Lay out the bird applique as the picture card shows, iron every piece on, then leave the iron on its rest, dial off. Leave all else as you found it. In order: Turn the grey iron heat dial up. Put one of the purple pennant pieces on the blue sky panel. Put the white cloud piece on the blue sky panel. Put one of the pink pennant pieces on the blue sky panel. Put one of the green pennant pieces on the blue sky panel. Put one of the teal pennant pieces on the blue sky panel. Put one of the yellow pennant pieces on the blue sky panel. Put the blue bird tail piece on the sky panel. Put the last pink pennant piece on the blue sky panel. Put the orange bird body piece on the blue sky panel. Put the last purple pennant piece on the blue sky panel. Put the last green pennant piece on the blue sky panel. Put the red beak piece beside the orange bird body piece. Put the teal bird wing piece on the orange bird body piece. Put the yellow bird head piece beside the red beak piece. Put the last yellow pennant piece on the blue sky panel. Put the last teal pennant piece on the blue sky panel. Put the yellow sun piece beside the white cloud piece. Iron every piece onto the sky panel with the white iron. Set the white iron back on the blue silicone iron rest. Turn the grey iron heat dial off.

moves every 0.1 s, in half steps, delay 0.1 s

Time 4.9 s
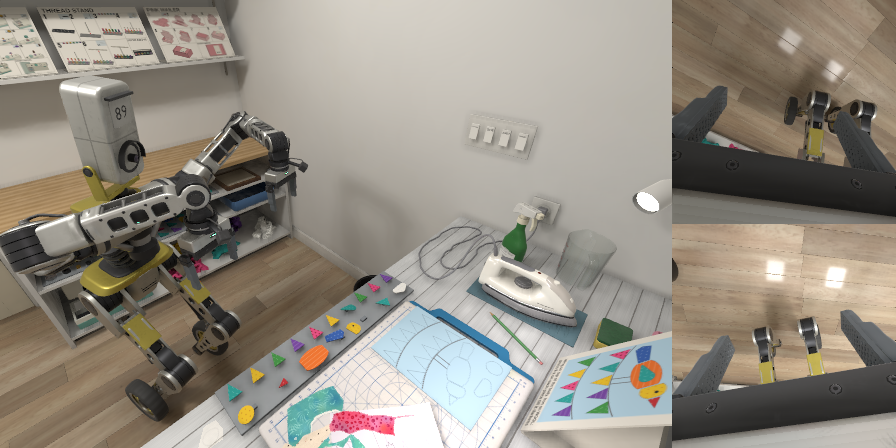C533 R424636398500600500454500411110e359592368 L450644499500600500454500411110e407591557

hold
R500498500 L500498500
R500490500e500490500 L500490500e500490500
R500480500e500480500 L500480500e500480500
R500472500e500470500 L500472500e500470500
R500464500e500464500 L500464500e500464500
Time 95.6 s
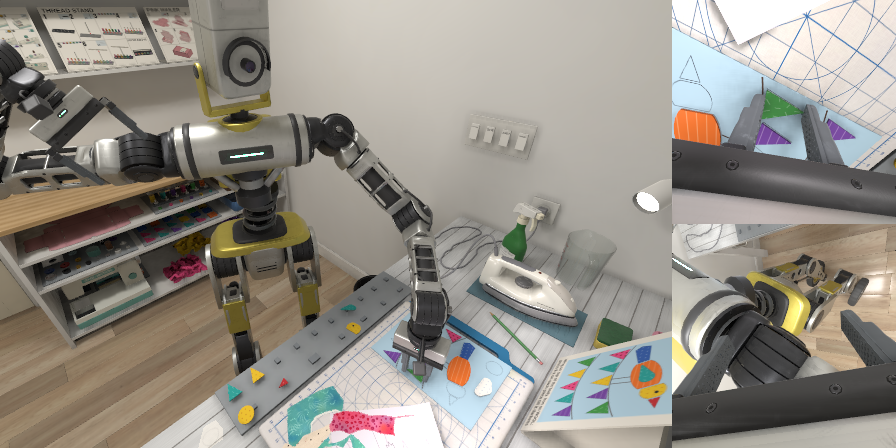C533 R392564401550583524446552433110e318571401 L542682360499600500414499551039e547620431

L500500500500500500507
hold
hold
L500496500
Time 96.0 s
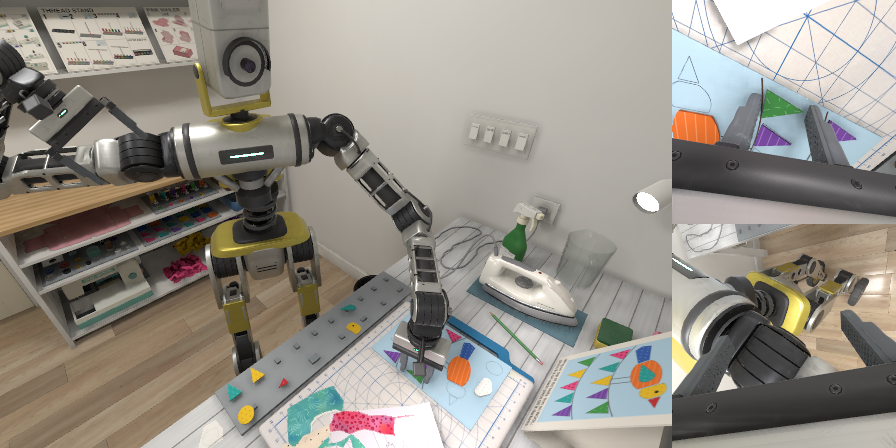C533 R393564401550583524446552433110e318571401 L542682360499600500414499552046e547620431

L496476499
L482456499500500500486
L441464498500506500500
L399480495500510500500
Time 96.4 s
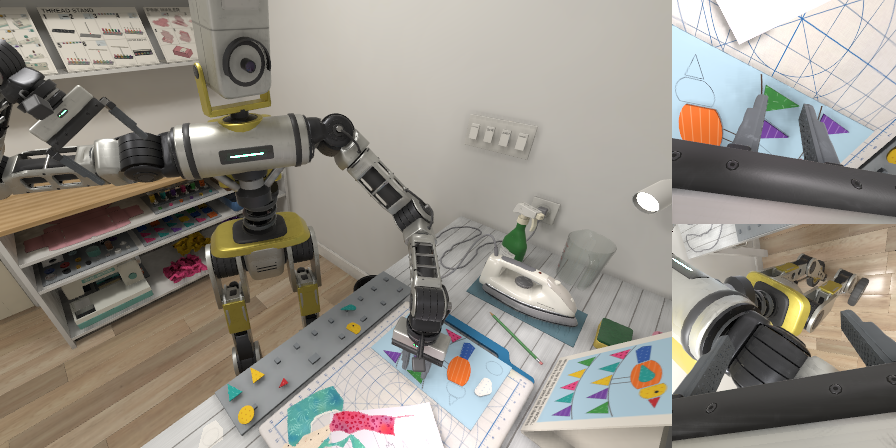C533 R393564401550583524446552433110e318571401 L540677360500600500414500552032e548619431

L379494494500512500500
L375498495500512500500
L373500495502512500500
L375500493500512500500
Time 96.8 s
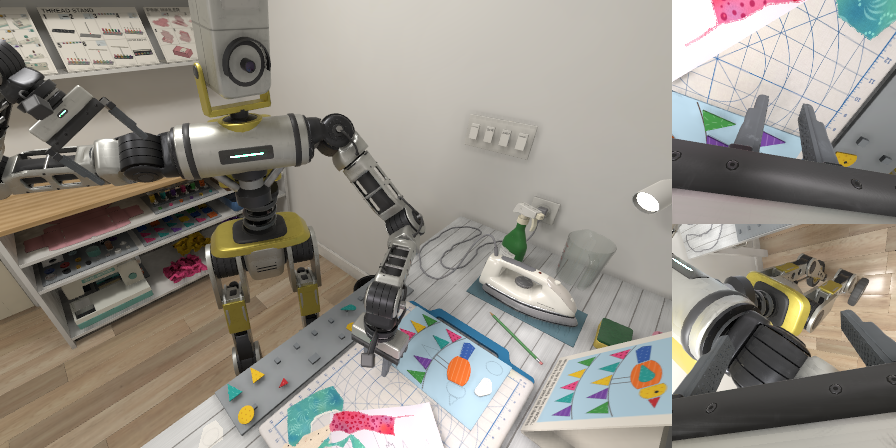C533 R392564401550583524446552433110e318571401 L515675359500600500419500559032e541623426

L375500493500512500500
L375500495500512500500
L375500493500512500500
L383502495500512500500
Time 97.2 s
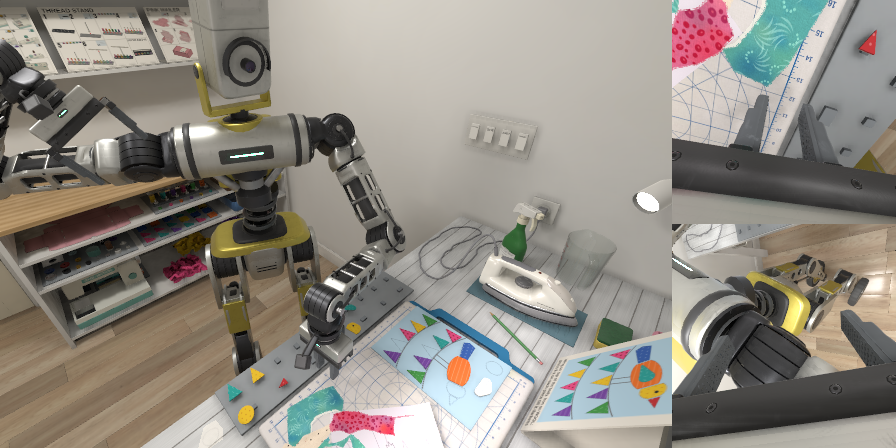C533 R393564401550583524446552433110e318571401 L487675357500600500425500566032e527628417

L411510497500508500500
L444518497500506502500
L474514498
hold
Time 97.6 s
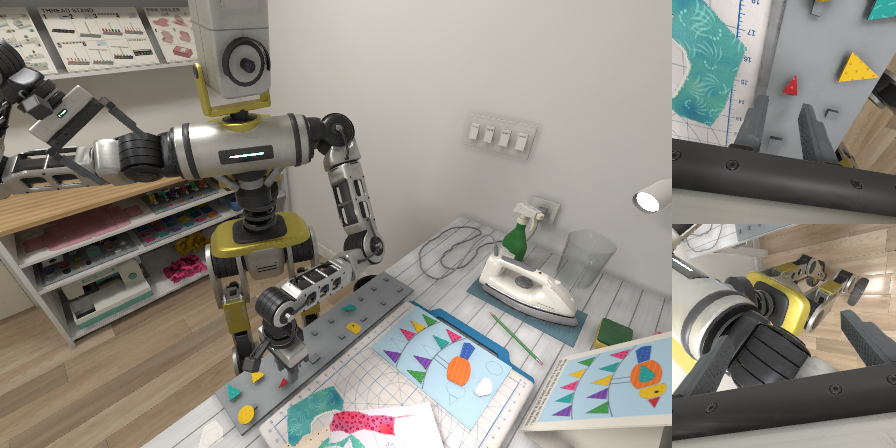C533 R392564401550583524446551433110e318571401 L467677357500600500430500571032e513629411

L500502500
hold
L502502500
L502512500
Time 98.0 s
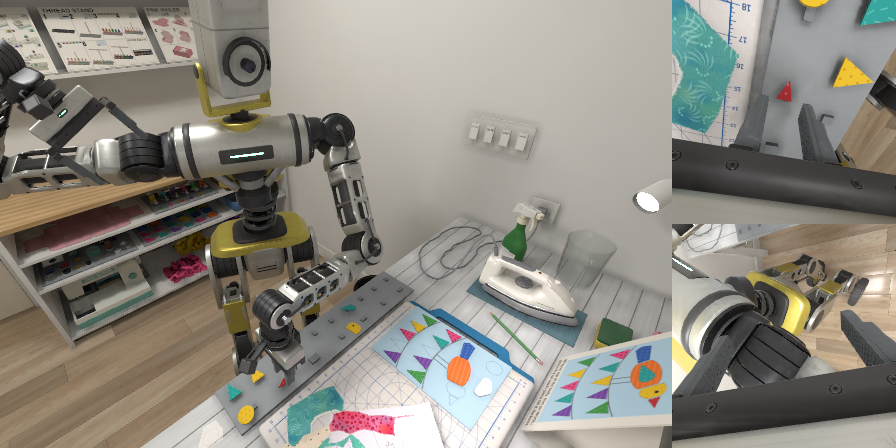C533 R393564401550583524446552433110e318571401 L466678356500600500430500571032e513629411

L502524500500498498500
L500528500
L498522500
L500514502
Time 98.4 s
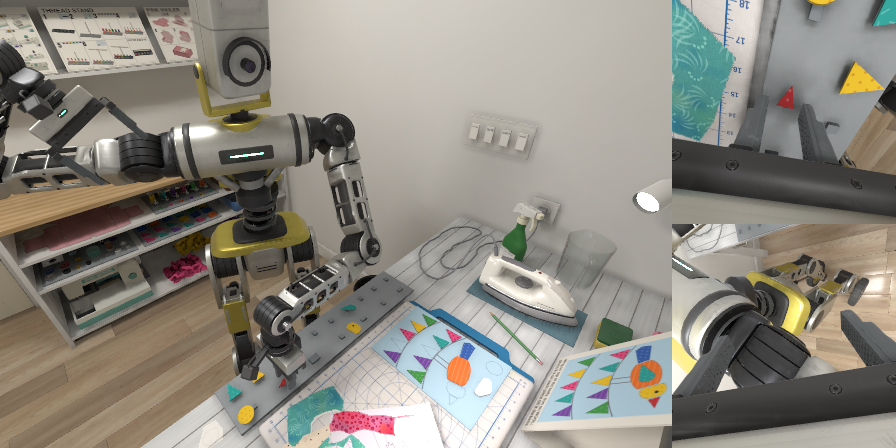C533 R392564401550583524446552433110e318571401 L467683356501600501429500571032e512630412

L500506500500500502477
hold
hold
hold
L500496500
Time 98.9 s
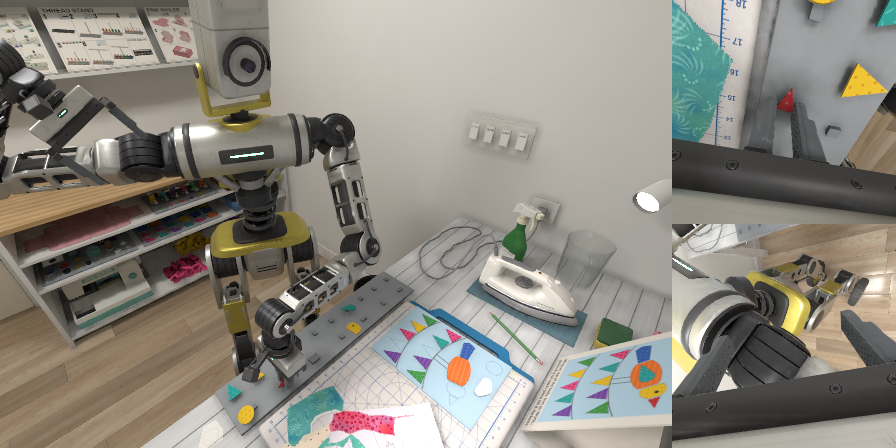C533 R393564401550583524446552433110e318571401 L467684356500600500429500571017e512631412

L502478500
L510460500
L543458495500496500500
L583468490500492498500
